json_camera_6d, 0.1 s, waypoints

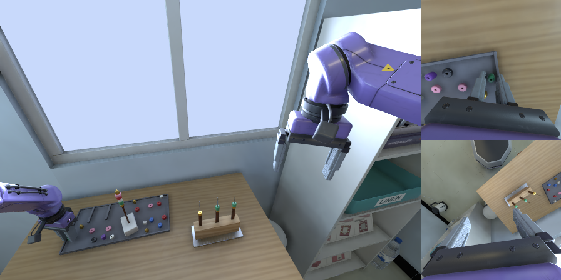R 202 61 386, 0 86 51, -97 -13 21, 94. L -550 375 683, 0 86 51, -99 -6 10, 25. Base. Camera 699, 0 -86 -51
{"right": {"position": [0.202, 0.061, 0.386], "rotation": [-0.247, 0.497, -0.832, -0.969, -0.129, 0.211], "gripper": 0.094}, "left": {"position": [-0.550, 0.375, 0.683], "rotation": [-0.120, 0.505, -0.855, -0.993, -0.062, 0.103], "gripper": 0.025}, "base": [0.000, 0.000, 0.000]}

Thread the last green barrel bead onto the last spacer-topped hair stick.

{"right": {"position": [0.202, 0.062, 0.386], "rotation": [-0.248, 0.496, -0.832, -0.969, -0.129, 0.211], "gripper": 0.094}, "left": {"position": [-0.550, 0.377, 0.683], "rotation": [-0.120, 0.508, -0.853, -0.993, -0.064, 0.102], "gripper": 0.025}, "base": [0.000, 0.000, 0.000]}
